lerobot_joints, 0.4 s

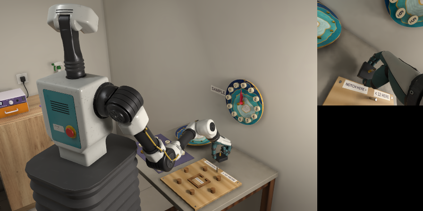R joints 23 6 71 -15 -62 35, 565 -338 858, 0 -1 -100, 84 -54 0, 51, tips 15 13 124, 24 79 125, 7 79 125, -10 40 60, -21 39 54. Torso joints 440. Base. Camera -708 -746 1729, 78 47 -41, 50 -87 -4
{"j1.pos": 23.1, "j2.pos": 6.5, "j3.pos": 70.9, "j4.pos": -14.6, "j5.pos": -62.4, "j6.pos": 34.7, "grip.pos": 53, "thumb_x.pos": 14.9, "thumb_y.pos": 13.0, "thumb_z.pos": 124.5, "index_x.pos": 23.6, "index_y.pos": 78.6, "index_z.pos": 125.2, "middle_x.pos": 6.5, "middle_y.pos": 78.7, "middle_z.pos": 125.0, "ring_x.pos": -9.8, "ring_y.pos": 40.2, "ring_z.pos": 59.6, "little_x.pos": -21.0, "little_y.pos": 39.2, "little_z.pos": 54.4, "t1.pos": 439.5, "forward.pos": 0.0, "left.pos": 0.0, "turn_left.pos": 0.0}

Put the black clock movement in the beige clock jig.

{"j1.pos": 4.6, "j2.pos": 7.3, "j3.pos": 99.8, "j4.pos": -11.2, "j5.pos": -72.0, "j6.pos": 30.9, "grip.pos": 37, "thumb_x.pos": 16.0, "thumb_y.pos": 36.0, "thumb_z.pos": 120.5, "index_x.pos": 22.5, "index_y.pos": 67.1, "index_z.pos": 123.4, "middle_x.pos": 6.2, "middle_y.pos": 67.1, "middle_z.pos": 122.2, "ring_x.pos": -9.8, "ring_y.pos": 41.2, "ring_z.pos": 56.6, "little_x.pos": -21.1, "little_y.pos": 40.2, "little_z.pos": 52.4, "t1.pos": 439.5, "forward.pos": -0.1, "left.pos": 0.0, "turn_left.pos": 0.0}
